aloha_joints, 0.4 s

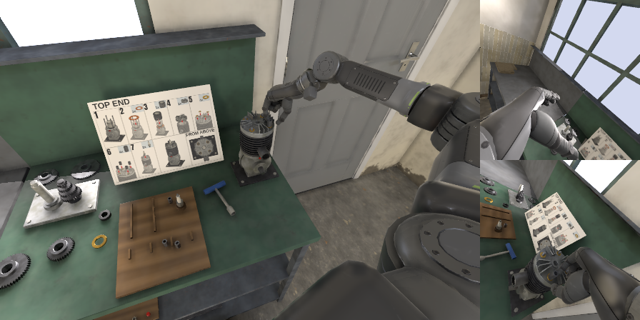R joints 73 79 -75 83 110 -50 -34, 495 -463 1053, 10 6 -99, 86 49 12, 10, tips 15 30 124, 15 66 126, 6 44 74, -10 40 66, -21 39 59. L joints 75 118 -17 132 103 -65 107, 280 353 1432, 71 -55 -43, -62 -78 -3, 96, tips 15 12 123, 21 -106 124, 4 -106 125, -13 -107 122, -28 -104 102. Torso joints 379. Base. Head -34 45. Camera 56 -43 1473, 59 -39 -71, -55 -83 0
[1.313, 2.056, -0.289, 2.302, 1.800, -1.126, 1.864, 1.00, 0.015, 0.012, 0.123, 0.021, -0.106, 0.124, 0.004, -0.106, 0.125, -0.013, -0.107, 0.122, -0.028, -0.104, 0.102, 1.281, 1.373, -1.301, 1.448, 1.918, -0.878, -0.602, 0.10, 0.015, 0.030, 0.124, 0.015, 0.066, 0.126, 0.006, 0.044, 0.074, -0.010, 0.040, 0.066, -0.021, 0.039, 0.059, 0.379, 0.000, 0.000, 0.000, -0.587, 0.791]

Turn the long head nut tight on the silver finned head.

[1.317, 2.057, -0.291, 2.301, 1.802, -1.127, 1.861, 1.00, 0.015, 0.012, 0.123, 0.021, -0.106, 0.124, 0.004, -0.106, 0.125, -0.013, -0.107, 0.122, -0.028, -0.104, 0.102, 1.291, 1.383, -1.310, 1.558, 1.836, -0.847, -0.474, 0.09, 0.015, 0.030, 0.124, 0.015, 0.063, 0.125, 0.006, 0.043, 0.074, -0.010, 0.040, 0.066, -0.021, 0.039, 0.059, 0.379, 0.000, 0.000, -0.002, -0.586, 0.791]
